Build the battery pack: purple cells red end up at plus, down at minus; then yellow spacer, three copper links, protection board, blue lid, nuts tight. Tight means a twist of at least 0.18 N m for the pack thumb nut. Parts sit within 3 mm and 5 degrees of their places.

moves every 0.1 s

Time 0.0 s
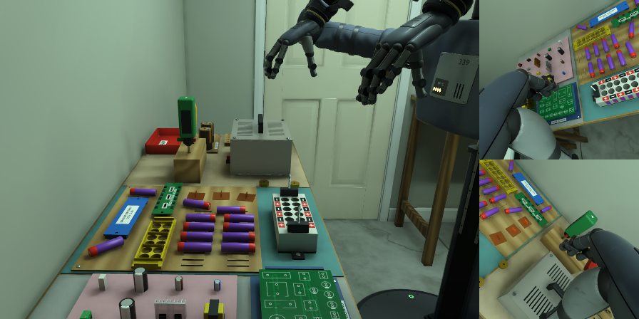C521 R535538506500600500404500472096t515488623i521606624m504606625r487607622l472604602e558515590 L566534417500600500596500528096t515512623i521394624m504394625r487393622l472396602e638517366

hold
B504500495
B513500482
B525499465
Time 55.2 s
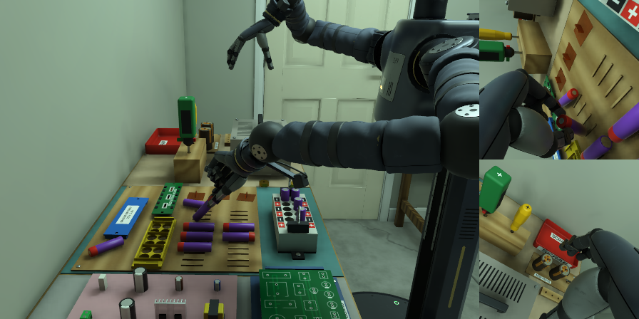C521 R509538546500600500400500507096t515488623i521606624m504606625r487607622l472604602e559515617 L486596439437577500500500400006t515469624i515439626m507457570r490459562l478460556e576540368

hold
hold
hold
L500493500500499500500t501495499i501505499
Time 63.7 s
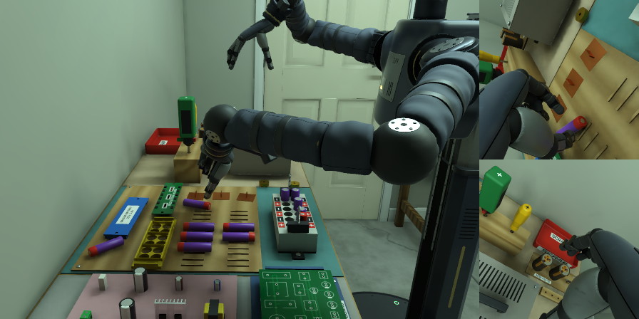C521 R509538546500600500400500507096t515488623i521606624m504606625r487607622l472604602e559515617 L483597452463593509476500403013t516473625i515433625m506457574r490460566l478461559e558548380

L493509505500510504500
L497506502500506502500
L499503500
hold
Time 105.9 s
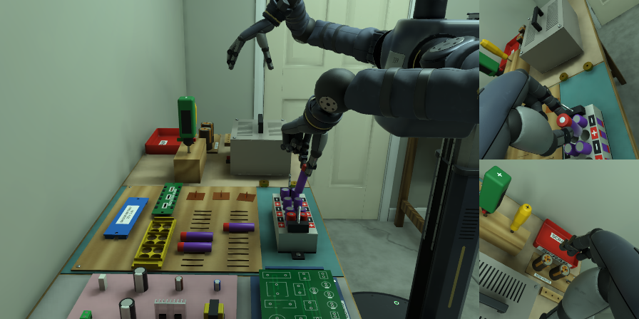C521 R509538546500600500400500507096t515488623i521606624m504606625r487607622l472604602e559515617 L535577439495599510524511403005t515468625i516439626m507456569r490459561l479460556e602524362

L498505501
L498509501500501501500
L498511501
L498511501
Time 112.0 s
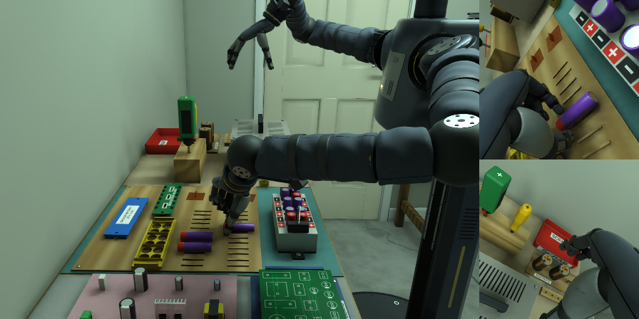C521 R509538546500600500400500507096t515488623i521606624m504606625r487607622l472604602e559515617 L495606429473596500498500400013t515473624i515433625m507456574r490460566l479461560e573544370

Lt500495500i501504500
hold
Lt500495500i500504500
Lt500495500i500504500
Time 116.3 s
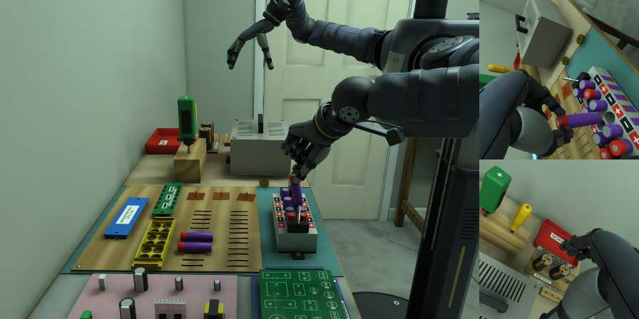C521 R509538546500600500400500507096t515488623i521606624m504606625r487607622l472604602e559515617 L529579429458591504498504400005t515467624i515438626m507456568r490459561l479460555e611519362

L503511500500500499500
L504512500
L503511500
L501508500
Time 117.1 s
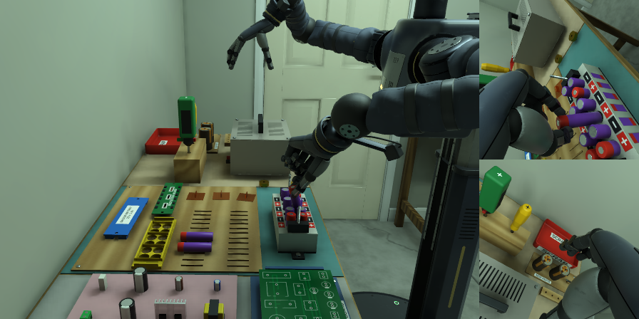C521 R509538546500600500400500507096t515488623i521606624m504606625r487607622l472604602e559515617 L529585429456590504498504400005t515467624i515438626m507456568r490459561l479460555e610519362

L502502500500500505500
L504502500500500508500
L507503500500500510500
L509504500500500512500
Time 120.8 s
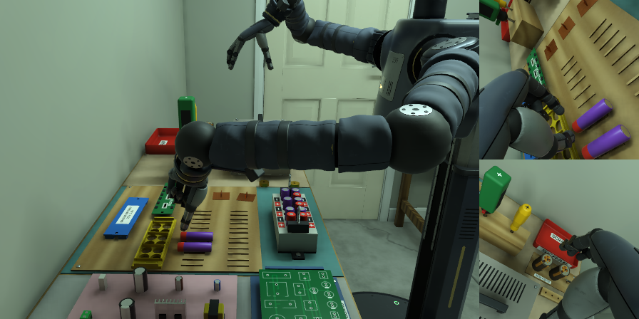C521 R509538546500600500400500507096t515488623i521606624m504606625r487607622l472604602e559515617 L474598420472596500500501400013t515473625i515434626m506457574r491460566l479461560e560542377

L500502499500500500500
hold
L500500500
L500501500
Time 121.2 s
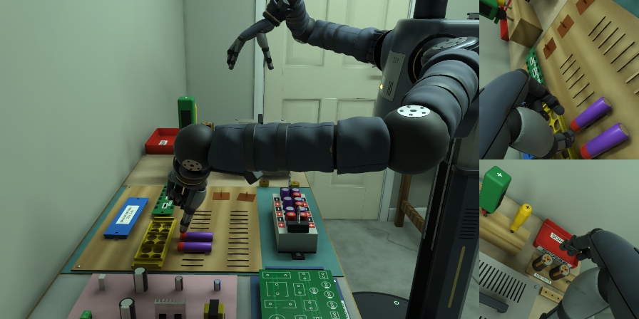C521 R509538546500600500400500507096t515488623i521606624m504606625r487607622l472604602e559515617 L474599420472596501500501400013t515473625i515434626m506457574r491460566l479461560e559543378

L499508500
L499514500499501500500
L499515501
L500513501
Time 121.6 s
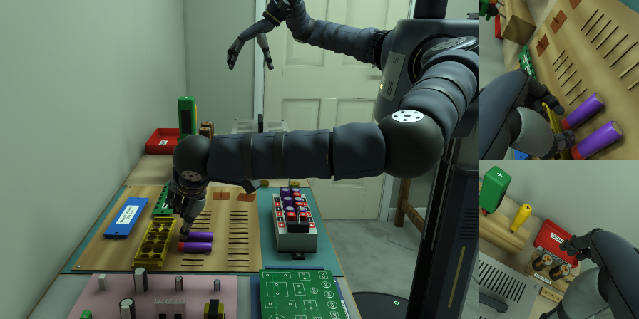C521 R509538546500600500400500507096t515488623i521606624m504606625r487607622l472604602e559515617 L473604420472596500499500400013t515473625i515434626m506457574r491460566l479461560e558545379

L500509500
L501506499
hold
L500501500
Lt500494500i501507500
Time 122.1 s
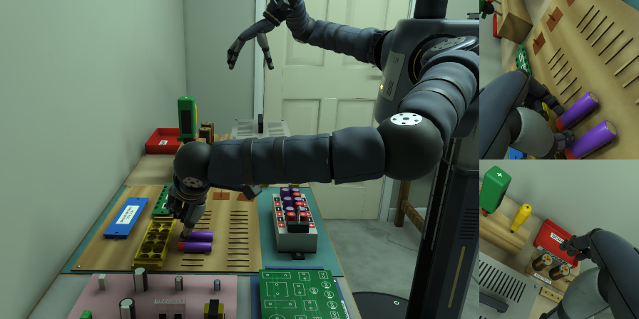C521 R509538546500600500400500507096t515488623i521606624m504606625r487607622l472604602e559515617 L473606420472596500499500400013t515473625i515434626m506457574r491460566l479461560e558546379

hold
Lt500493499i501508499
Lt500499499i501509499
Lt500496499i501506499
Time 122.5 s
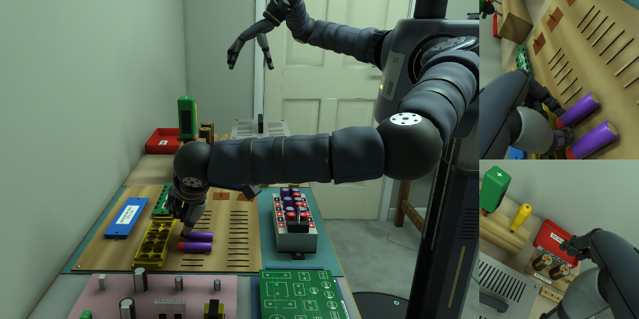C521 R509538546500600500400500507096t515488623i521606624m504606625r487607622l472604602e559515617 L473606420472596500499500400006t515469625i515439626m506456574r491460566l479461560e558546379

Lt501492498i502509497m500500499r500500499l500499498
L500501499t501488497i502510496m500500497r500500497l501500497
L500499499
L501497499i501511497m500500497r500500497l501499497
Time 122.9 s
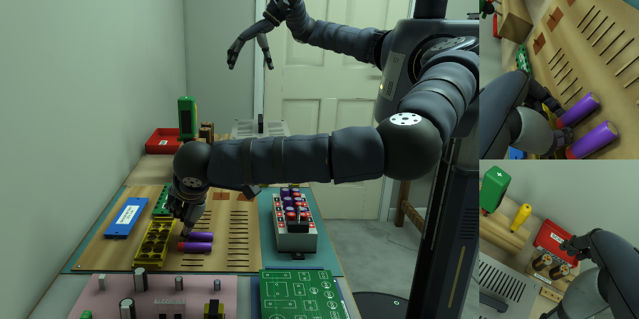C521 R509538546500600500400500507096t515488623i521606624m504606625r487607622l472604602e559515617 L473606420472596500499500400005t515468625i516440626m506456572r491460563l479461557e558546379

L500496500t501491498i501510498m500500497r500500497l501500497
Lt501494498i501507498m500500497
Lt500494499m500500497r499499498l500499498
hold
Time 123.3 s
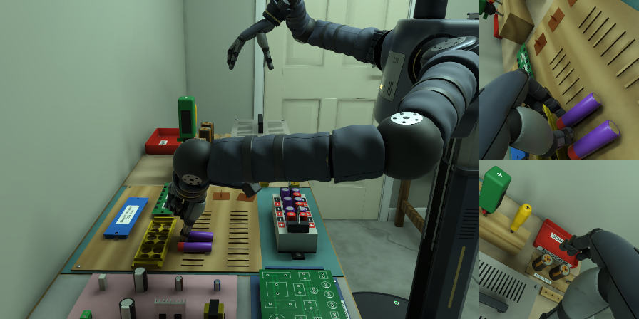C521 R509538546500600500400500507096t515488623i521606624m504606625r487607622l472604602e559515617 L473605420472596500499500400006t515469625i516440626m506456568r491460560l479461554e558545379

Li501506498l499499500
L501500500
L501499500500500499500
L500495500500500494500t501493498m500500501
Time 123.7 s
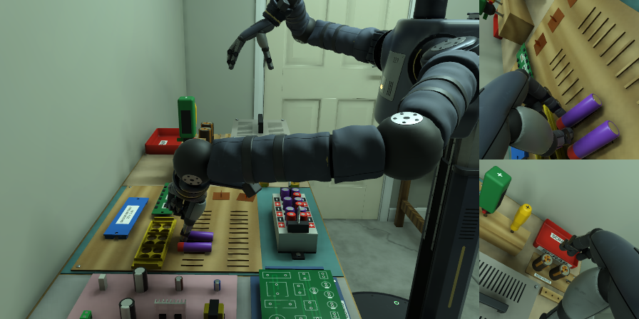C521 R509538546500600500400500507096t515488623i521606624m504606625r487607622l472604602e559515617 L473605420473596500499500400006t515469625i516440626m506456567r490459560l478460554e558545379

L500491500500500488500t501494499i501505499r500500501
L501488501500500486500l501500501
L502488501500499485500t501495499m500500501
L503487500500499485500r500500501l501501501
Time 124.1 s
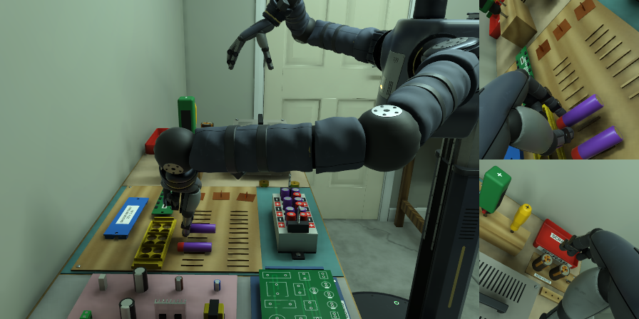C521 R509538546500600500400500507096t515488623i521606624m504606625r487607622l472604602e559515617 L475601420492600500500500400006t515469625i516439626m506456568r490459561l479460555e552544384

L504487500500500486500m500500502r500500501e483491514
L506488500500500486500i500505499r500500501l500501501
L506489500500499486500r500500501
L504494500499499491500
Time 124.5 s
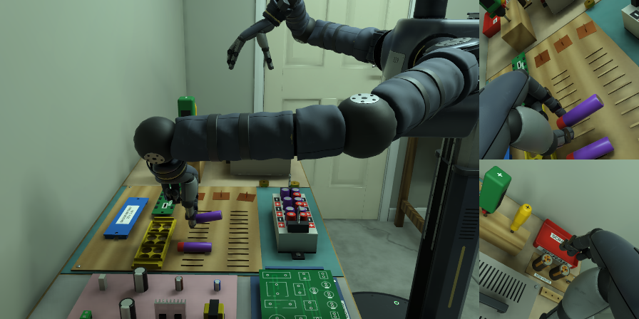C521 R509538546500600500400500507096t515488623i521606624m504606625r487607622l472604602e559515617 L478596420513599501500500400006t515469625i516439627m506456570r490460562l478461556e545541390

Lt500496499
Ll501500501
Lr500500501
Lm500500501
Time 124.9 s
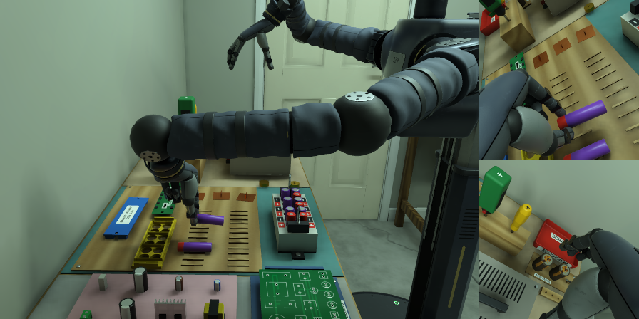C521 R509538546500600500400500507096t515488623i521606624m504606625r487607622l472604602e559515617 L478595420515599500501500400006t515469625i515439627m506456570r490460563l479461557e544540391

hold
hold
hold
hold
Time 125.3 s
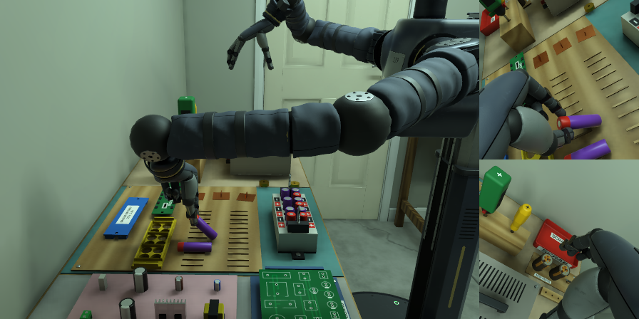C521 R509538546500600500400500507096t515488623i521606624m504606625r487607622l472604602e559515617 L478595420515599500501500400006t515469625i515439627m506456571r490460563l479461557e544540391

hold
L502491500501500501500t501493498i501507498m500500499r500500499l500500499
L505481501501500504500m500500498
L516474502501500508500r500499498l500499498
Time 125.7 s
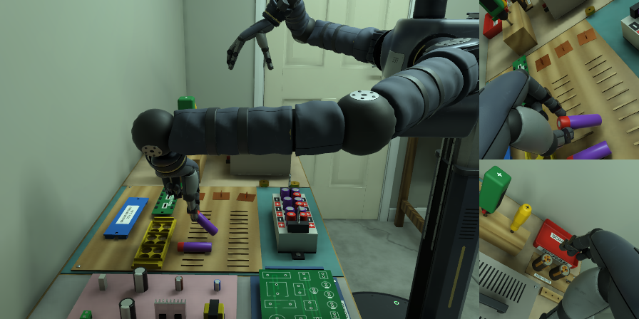C521 R508538546500600500400500507096t515488623i521606624m504606625r487607622l472604602e559515617 L479591420513599500501500400006t515469625i515440626m506456570r490460563l479461557e547539388

L529472504502500512500m500500498
L540474506503500514500
L548478508503500516500e561487460
L553483510504499517500t500493498r500500499e565483465
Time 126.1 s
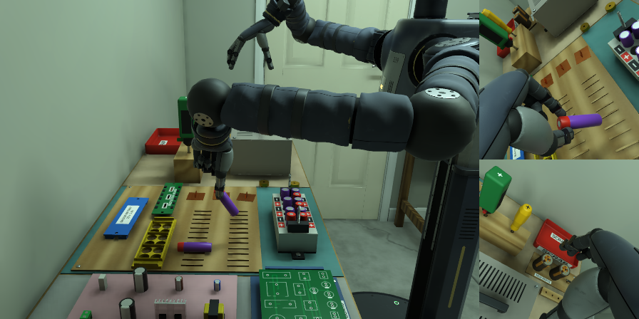C521 R509538545500600500400500506096t515488623i521606624m504606625r487607622l472604602e559515617 L493581422492600503500503400006t515469625i515440626m507456569r490459561l479460555e568535371

L556487511504499517500t500492498i501508498m500500499l500500499
L555491510504500516500i501508497m500500498r500500498
L549494509503500514500t501491498r500499498l500500499
L539497508503500511500m500500498l500499499
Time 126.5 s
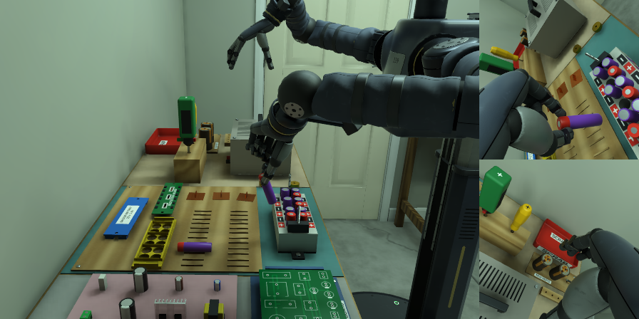C521 R509538546500600500400500507096t515488623i521606624m504606625r487607622l472604602e559515617 L515576427468595507500507400006t515469625i515440626m507456567r490459560l478460554e596527362

L526500505502500507500i501508498
L514501503501500504500t500493498i501507498
L505501501t500494498l501500500
Li501507498m500500501r500500501
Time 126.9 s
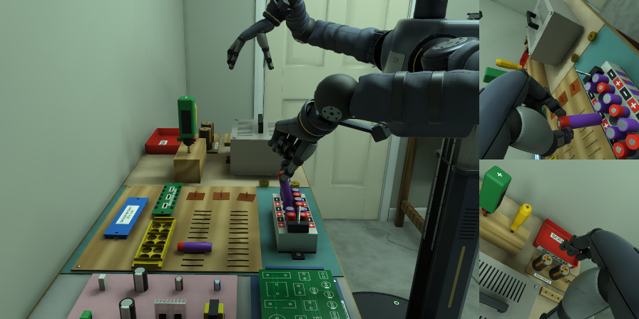C521 R509538546500600500400500507096t515488623i521606624m504606625r487607622l472604602e559515617 L523576429461592509499509400006t515469625i515440626m507456566r490458559l478459554e606523361

L500500500r500501501l501501501
Lm500500502
L501501500501500500500
L501505500501500501500
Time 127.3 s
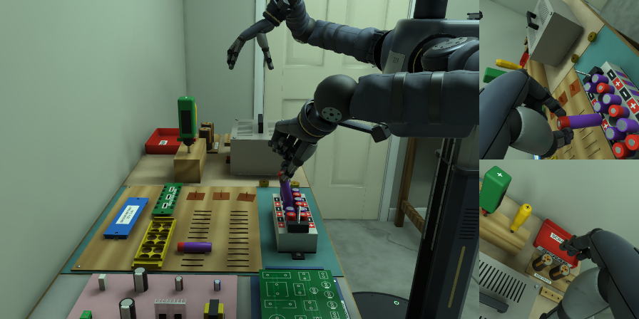C521 R509538546500600500400500507096t515488623i521606624m504606625r487607622l472604602e559515617 L523576429461592509499510400006t515469625i515440626m507456568r490459560l479460554e606523361

L502509499
L503511500
L503512501
L503512501
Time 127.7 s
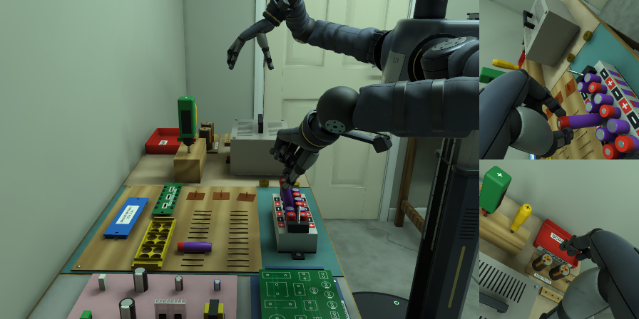C521 R509538546500600500400500507096t515488623i521606624m504606625r487607622l472604602e559515617 L524581429461591510499510401006t515469625i515440626m507456568r490459560l479460554e606523361

L502510500
L500507500
L498504500500500501500
L498502500
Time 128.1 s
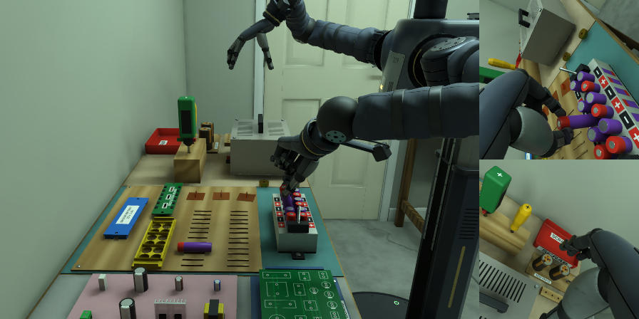C521 R509538546500600500400500507096t515488623i521606624m504606625r487607622l472604602e559515617 L524584429460591510499510401006t515469625i515440626m507456568r490459560l479460554e606523361

L499501499500500502500
L500501500499500504500
L502501501499500506500
L505502501498500508500
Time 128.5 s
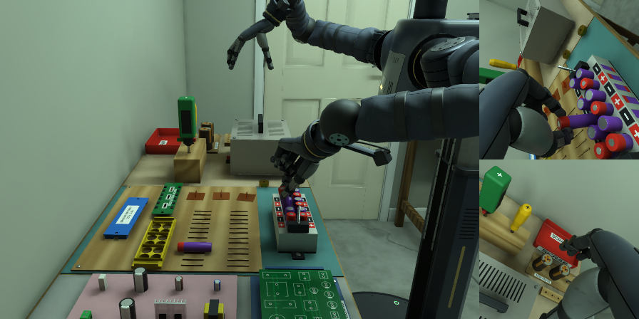C521 R509538546500600500400500507096t515488623i521606624m504606625r487607622l472604602e559515617 L524585429455589509498509400006t515469625i515440626m507456568r490459560l479460554e607523361

L508504502498500510500
L509505502497500513500
L508505502497500511500
L504502501499500506500
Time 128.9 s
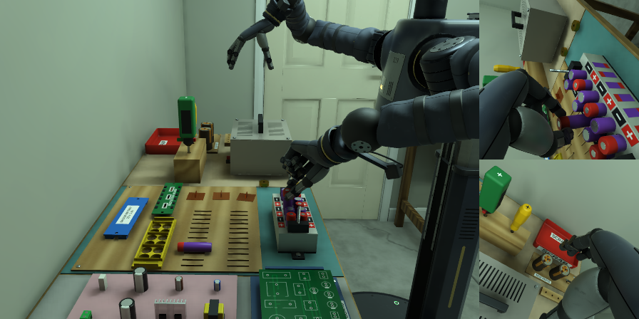C521 R509538546500600500400500507096t515488623i521606624m504606625r487607622l472604602e559515617 L526586429441581505497505400006t515469625i515440626m507456568r490459560l479460554e613520362

hold
hold
L500500500
L501503501
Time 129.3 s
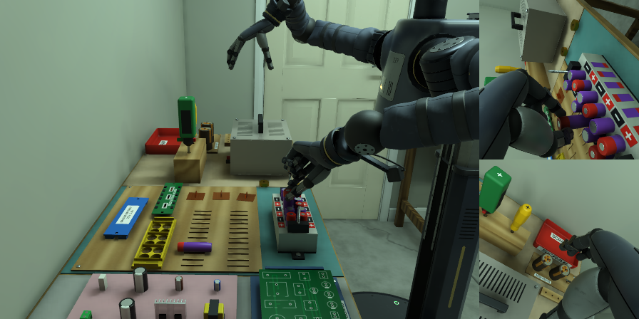C521 R509538546500600500400500507096t515488623i521606624m504606625r487607622l472604602e559515617 L526587429440580506497505400006t515469625i515440626m507456568r490459560l479460554e614519362

L502509501499500502500
L502511500t500496499i500503499
L502506500500500501500t500499500i500501500
Lt500501500i500499500
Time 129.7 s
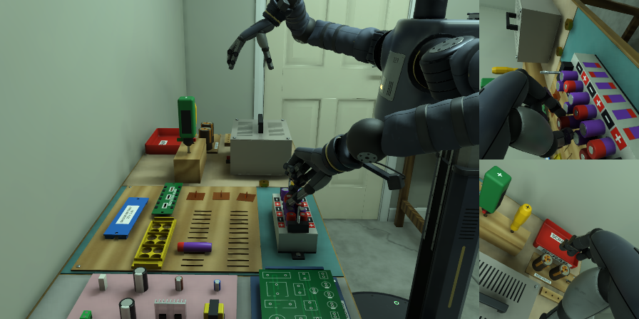C521 R509538546500600500400500507096t515488623i521606624m504606625r487607622l472604602e559515617 L527590429438579505497504400007t515469625i515439626m507456568r490459560l479460554e613520362

Lt500503500i500498500
L500500500t500504500i499496500
Lt500505500i499494500m500500501r500500501l500500501
Lt500502500m500500502r500501503l500501502
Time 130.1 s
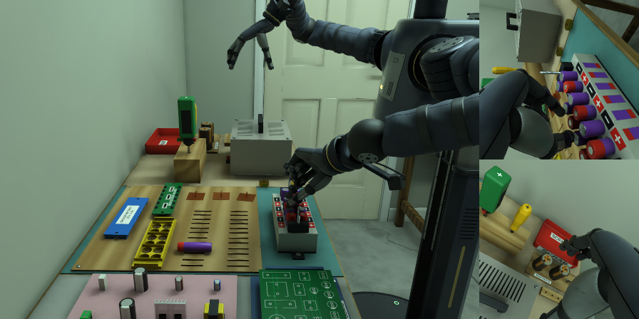C521 R509538546500600500400500507096t515488623i521606624m504606625r487607622l472604602e559515617 L527590429438578505497504400012t514473625i515436626m507456568r490459560l479460555e613520362

Lt501500500i500498499r500501505l500502503
Lm500500502
Lt501499500m499500502l500500502
Lm499500502r500500502
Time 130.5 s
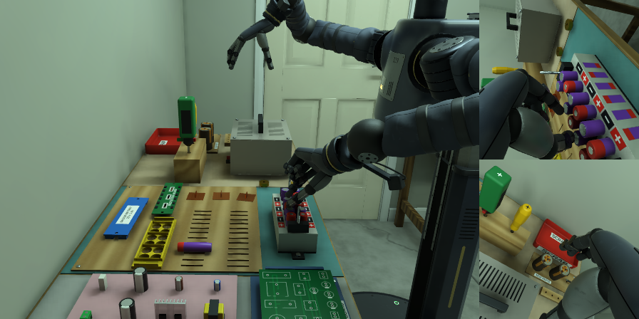C521 R509538546500600500400500507096t515488623i521606624m504606625r487607622l472604602e559515617 L527590429438578505497504400013t515473625i515434625m507456571r490460565l479462558e613520362

Lt501499500m500500502l500500501
L499497500m500500502l500500501
L497491499
L486489495499500497500
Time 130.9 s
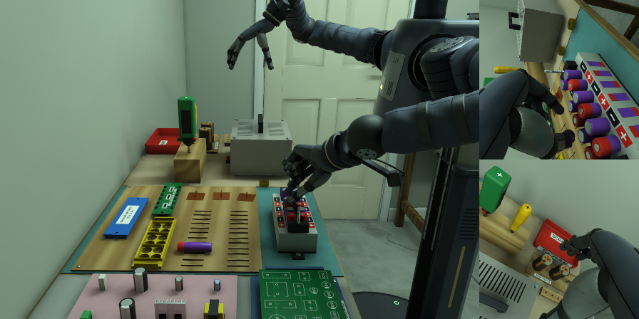C521 R509538546500600500400500507096t515488623i521606624m504606625r487607622l472604602e559515617 L526588429439579505497504400013t515472625i515433625m506456573r490460566l478461559e614520362

L467493488499500493500m500501501
L452499484499499491500
L446502482499499490500
L447504481499499490500
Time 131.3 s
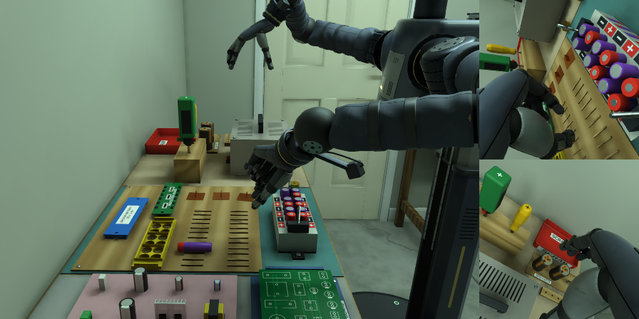C521 R508538545500600500400500507096t515488623i521606624m504606625r487607622l472604602e559515617 L506587422450587503498503400012t516472625i515433625m506457574r490460566l478461559e598527362

L449506482499499490500
L450508482498499490500
L449510482498499491500e447516518
L452513483498499491500e450511521
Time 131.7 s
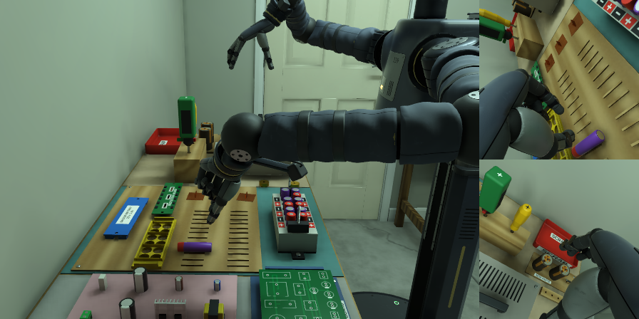C521 R509538546500600500400500507096t515488623i521606624m504606625r487607622l472604602e559515617 L485592414464593502500502400012t516472625i515433625m506457574r490460566l478461559e576535367

L458515484499499492500
L469516488499499494500
L482514493499499496500
L493509496
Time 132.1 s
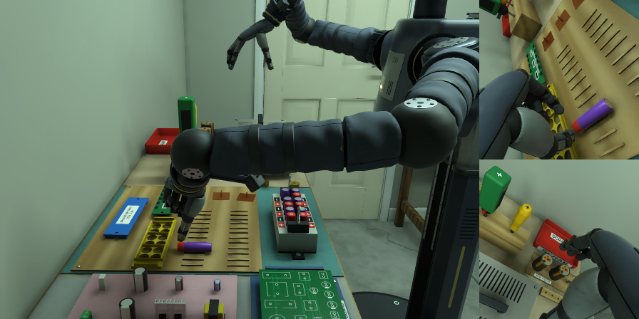C521 R509538546500600500400500507096t515488623i521606624m504606625r487607622l472604602e559515617 L474598410472596501501501400012t515472625i515433625m506457574r490460566l478461559e561540376

L499504498499500500500
L500501499499500500500
hold
hold
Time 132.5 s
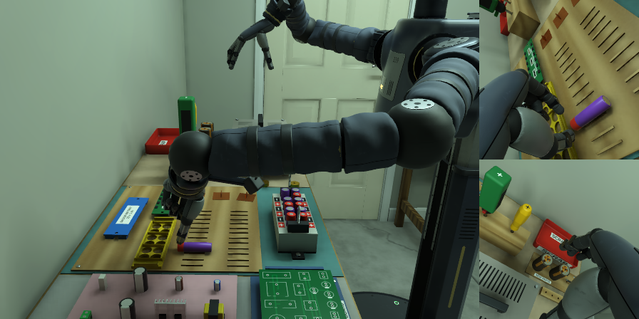C521 R509538546500600500400500507096t515488623i521606624m504606625r487607622l472604602e559515617 L474599410472596500501500400012t516472625i515433625m506457574r490460566l478461559e560540377

L500507501500501500500
L500514501
L500516501500501500500
L499513499
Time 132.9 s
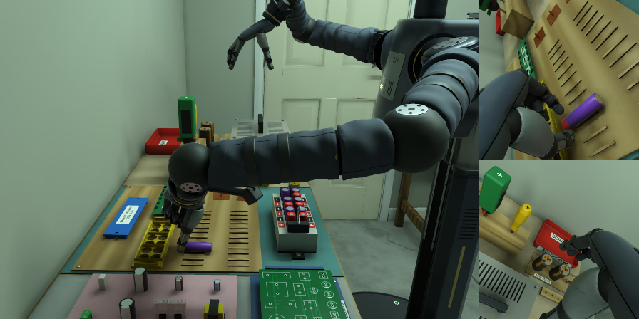C521 R509538546500600500400500507096t515488623i521606624m504606625r487607622l472604602e559515617 L473604410473596501499500400012t516472625i515433625m506457574r490460566l478461559e559542378

L500509499
L500505500
hold
L500501500
Lt499496500i500504500
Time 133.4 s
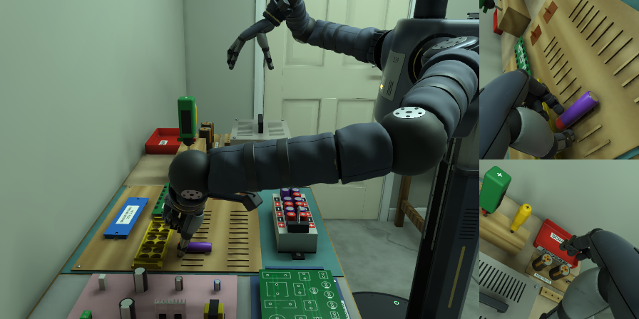C521 R509538546500600500400500507096t515488623i521606624m504606625r487607622l472604602e559515617 L473606410472596501499500400012t515472625i515433625m506457574r490460566l478461559e559543378

Lt499495500
Li500505500
Lt500494500i500505500
Lt501494500i501505500
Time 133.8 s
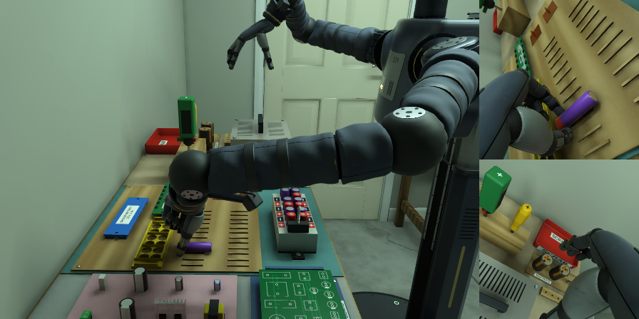C521 R509538546500600500400500507096t515488623i521606624m504606625r487607622l472604602e559515617 L473606410472596500499500400006t514468625i515437626m506457574r490460566l478461559e559543378

Lt501497499i500502499
Li500502499m500500499r500500499l501500499
L500499500m500500498r500500498
L500496501500500499500
